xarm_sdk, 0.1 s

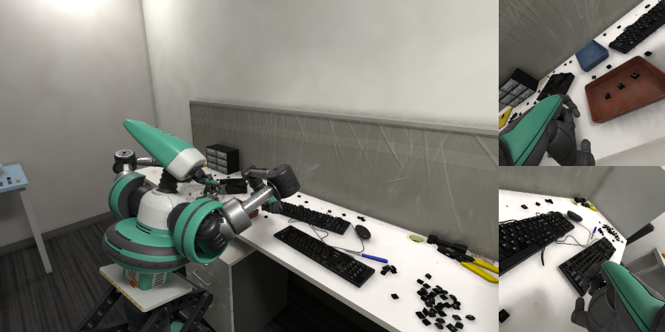R 552 -153 90, 1 0 -100, 14 -99 0, 10, tips 17 29 106, 17 65 108, 7 43 74, -10 40 66, -21 39 59. L 512 194 86, 0 -1 -100, -100 1 0, 28, tips 16 -17 107, 16 -76 108, 6 -43 75, -10 -40 66, -22 -39 59. Base. Camera -364 -731 702, 75 58 -33, 61 -80 -1
right.set_servo_cartesian([551.6, -153.3, 89.8, -179.8, -0.7, 7.9])
right.set_gripper_position(87)
right.move_thumb(17.5, 29.2, 106.3)
right.move_index(17.5, 65.0, 107.8)
right.move_middle(6.5, 43.0, 73.6)
right.move_ring(-9.9, 39.9, 65.7)
right.move_little(-21.1, 39.3, 59.2)
left.set_servo_cartesian([512.4, 194.1, 85.9, 179.9, -0.3, -90.4])
left.set_gripper_position(244)
left.move_thumb(16.2, -16.9, 107.0)
left.move_index(16.5, -75.7, 108.1)
left.move_middle(6.2, -43.1, 74.5)
left.move_ring(-10.1, -40.2, 65.9)
left.move_little(-21.5, -38.7, 59.1)
base.move(0.0, 0.0, 0.0)

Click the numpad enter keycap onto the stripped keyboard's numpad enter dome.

right.set_servo_cartesian([551.5, -153.3, 89.8, -179.8, -0.6, 7.9])
right.set_gripper_position(89)
right.move_thumb(17.2, 28.4, 107.2)
right.move_index(17.8, 64.4, 108.0)
right.move_middle(6.5, 43.3, 73.4)
right.move_ring(-10.0, 40.0, 65.4)
right.move_little(-21.6, 39.3, 58.6)
left.set_servo_cartesian([512.7, 194.0, 85.7, 179.9, -0.3, -90.4])
left.set_gripper_position(243)
left.move_thumb(16.2, -17.1, 107.0)
left.move_index(16.5, -75.0, 108.1)
left.move_middle(6.3, -43.2, 73.7)
left.move_ring(-10.1, -40.2, 66.0)
left.move_little(-21.3, -38.7, 59.2)
base.move(10.1, 63.8, -0.5)
